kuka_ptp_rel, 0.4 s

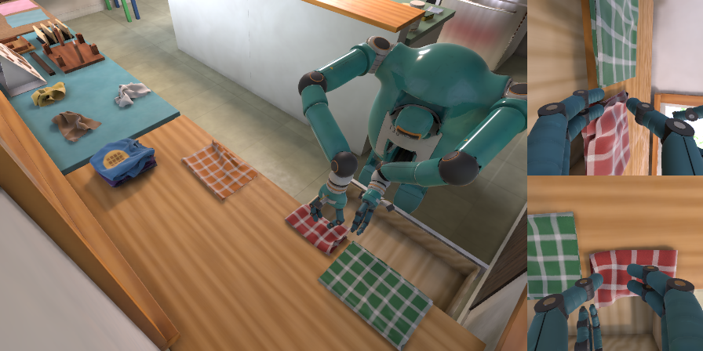R joints 93 34 -86 75 -94 73 -23, 556 -61 905, 17 -1 -99, -9 -100 0, 29, tips 0 -24 146, 12 23 147, -12 23 147. L joints 91 12 -122 104 -160 96 136, 457 20 821, 89 9 -44, 45 -13 88, 27, tips 0 23 146, 12 -21 147, -12 -21 147. Torso joints 489. Base. Camera 1119 162 1761, -51 -43 -74, -65 76 0

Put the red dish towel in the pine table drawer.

R: PTP_REL {A1 0.21, A2 0.13, A3 0.06, A4 0.21, A5 -0.04, A6 0.09, A7 0.14}
L: PTP_REL {A1 1.41, A2 -1.44, A3 -2.13, A4 5.66, A5 1.79, A6 4.83, A7 4.85}
L: GRIP(32.8)
L: SET_thumb({thumb_x 0.0, thumb_y 3.0, thumb_z 0.0})
L: SET_index({index_x 0.0, index_y -2.8, index_z 0.1})
L: SET_middle({middle_x 0.0, middle_y -3.0, middle_z 0.1})
